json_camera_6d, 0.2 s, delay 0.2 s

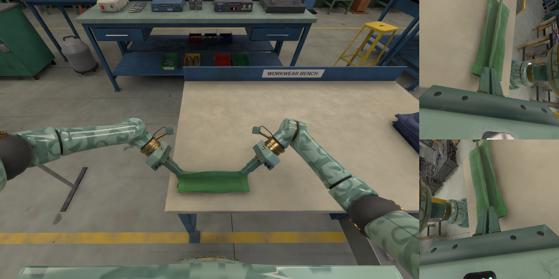R 131 116 615, -67 68 29, 0 -39 92, 3. L -111 120 615, 66 70 28, -1 38 -92, 2. Base. Head 0 52. Camera 1418, 0 -62 -78
{"right": {"position": [0.131, 0.116, 0.615], "rotation": [-0.743, -0.614, -0.265, -0.002, -0.393, 0.919], "gripper": 0.003}, "left": {"position": [-0.111, 0.120, 0.615], "rotation": [0.751, -0.607, -0.259, -0.007, 0.385, -0.923], "gripper": 0.002}, "base": [0.000, 0.000, 0.000], "head": [-0.001, 0.899]}

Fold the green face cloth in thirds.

{"right": {"position": [0.132, 0.116, 0.621], "rotation": [-0.744, -0.632, -0.218, -0.001, -0.325, 0.946], "gripper": 0.000}, "left": {"position": [-0.111, 0.120, 0.621], "rotation": [0.756, -0.620, -0.211, -0.003, 0.319, -0.948], "gripper": 0.000}, "base": [0.000, 0.000, 0.000], "head": [-0.001, 0.899]}
